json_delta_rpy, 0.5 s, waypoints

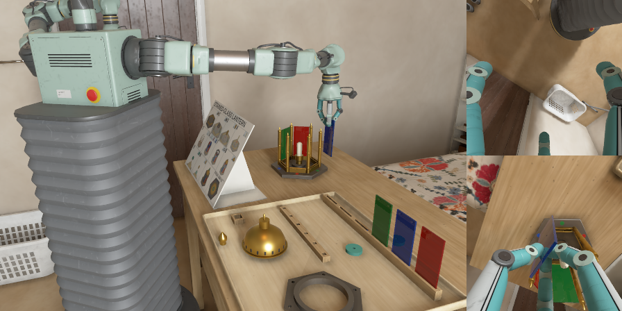R 450 -682 978, 2 -3 -100, -57 82 -3, 2, tips 0 -9 147, 6 6 145, -6 6 145. L 410 188 1204, 0 0 -100, -98 -22 0, 142, tips 0 82 147, 71 -41 147, -71 -41 147. Base. Camera -936 -790 1371, 88 31 -35, 32 -95 -4

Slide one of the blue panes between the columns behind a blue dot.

{"right": {"position": {"x": 45.0, "y": 39.3, "z": -32.1}, "rotation": {"roll": -0.4, "pitch": -0.3, "yaw": 0.1}, "grip": 0.00, "thumb": {"thumb_x": 0.0, "thumb_y": 11.6, "thumb_z": -6.2}, "index": {"index_x": -10.4, "index_y": -8.0, "index_z": -6.8}, "middle": {"middle_x": 10.4, "middle_y": -8.0, "middle_z": -6.7}}, "left": {"position": {"x": 0.1, "y": 0.2, "z": 0.0}}}
